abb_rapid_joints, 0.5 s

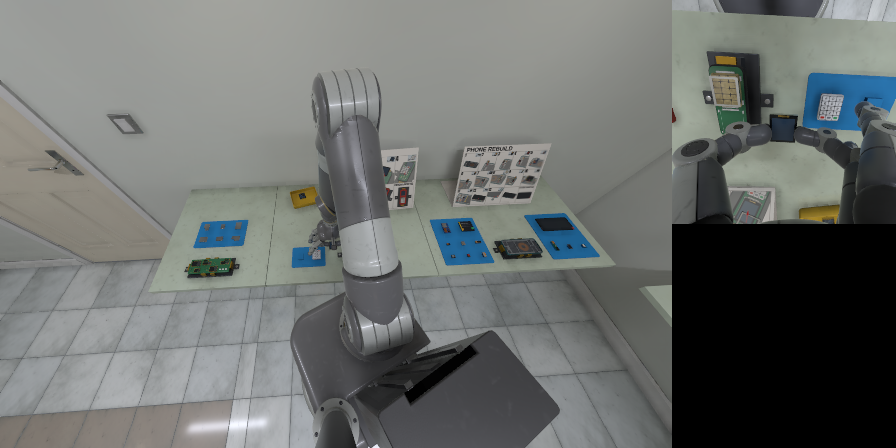R joints 14 38 1 130 -11 14 -74, 436 -91 70, -1 -2 -100, 42 91 -2, 26, tips 0 -27 158, 30 97 176, 0 22 160, -30 96 175. Torso joints 856. Base. Head -28 55. Camera 4 123 915, 51 -27 -82, -47 -88 0
MoveAbsJ [13.8,37.8,0.9,130.2,-11.4,14.4,-74.3], vmax, fine, tool0;
g_MoveTo 25.8;
Set_thumb [0.0,-26.8,158.0];
Set_index [30.3,97.5,175.6];
Set_middle [0.0,22.3,159.9];
Set_ring [-30.3,95.7,175.3];
Set_torso [856.2];
Set_base [0.0,0.0,0.0];
Set_head [-28.0,55.0];

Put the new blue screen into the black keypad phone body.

MoveAbsJ [24.6,38.7,1.2,129.3,-13.2,14.2,-83.0], vmax, fine, tool0;
g_MoveTo 11.0;
Set_thumb [0.0,-22.4,155.5];
Set_index [30.3,97.1,175.8];
Set_middle [0.0,14.8,156.2];
Set_ring [-30.3,95.3,175.5];
Set_torso [857.6];
Set_base [0.2,0.0,0.0];
